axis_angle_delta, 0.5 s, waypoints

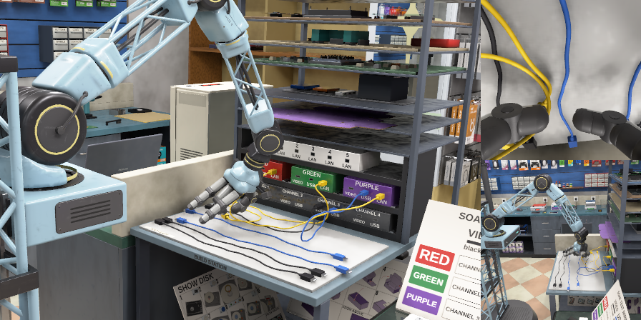R 718 147 41, -8 44 -89, -99 4 11, 22, tips 0 -24 159, 30 125 157, 0 21 160, -30 125 157. Base. Camera -443 -999 579, 71 67 -23, 69 -72 3

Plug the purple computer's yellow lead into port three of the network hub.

position: 1.7 0.5 -0.9; rotation: -0.99 -0.02 0.14 0.3; gripper: 2.2; thumb: 0.0 0.1 -0.1; index: 0.0 0.0 0.1; middle: 0.0 0.0 -0.1; ring: 0.0 -0.1 0.0
base: 0.0 0.0 0.0
